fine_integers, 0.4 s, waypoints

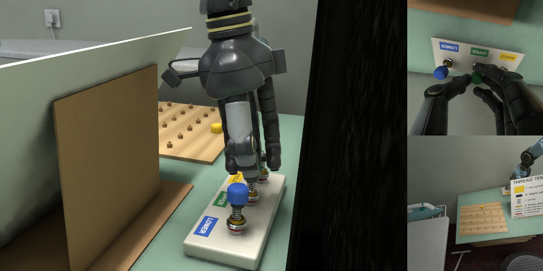R 794 -45 853, 21 0 -98, -2 100 0, 21, tips 0 -19 175, 30 6 174, 0 25 179, -30 7 174. Camera 843 -566 1077, -21 92 -34, 97 23 2
79430,-4471,85302,-305,29294,-22,2057,0,-1897,17498,3034,600,17398,0,2489,17910,-3034,658,17416

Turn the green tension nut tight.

79486,-4469,85277,-875,29303,99,556,0,-67,16704,3034,633,17382,0,396,17218,-3034,696,17402
